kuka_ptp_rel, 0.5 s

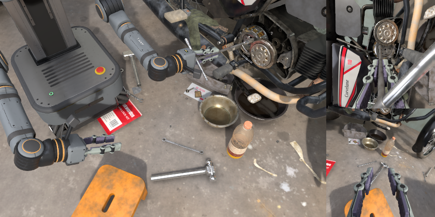R joints 28 1 57 61 -81 67, 585 -27 399, 12 86 -50, 94 6 32, 36. L joints 10 1 75 -81 -83 -164, 493 450 439, 11 98 -14, 19 -16 -97, 8. Torso joints 298. Camera 980 -93 1109, -48 31 -82, 56 82 -2

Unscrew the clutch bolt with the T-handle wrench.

R: PTP_REL {A1 0.03, A2 -0.02, A3 -0.05, A4 -0.02, A5 0.01, A6 -0.01}
L: PTP_REL {A1 1.10, A2 -0.03, A3 -3.37, A4 -0.80, A5 0.06, A6 3.07}
L: GRIP(0.0)
